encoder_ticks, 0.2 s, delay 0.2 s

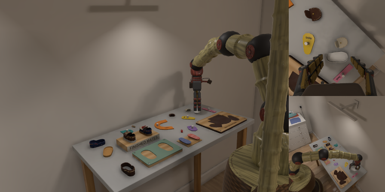R joints 26 30 46 40 0 64 -71, 685 -325 41, -1 0 -100, 70 -72 -1, 98. Torso joints 132. Base. Camera -266 742 559, 79 -54 -29, -58 -81 -7
2349,2389,2576,2502,2049,2775,1242,98,132,0,0,2048

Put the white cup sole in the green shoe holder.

2350,2391,2578,2503,2050,2769,1245,99,133,0,0,2048
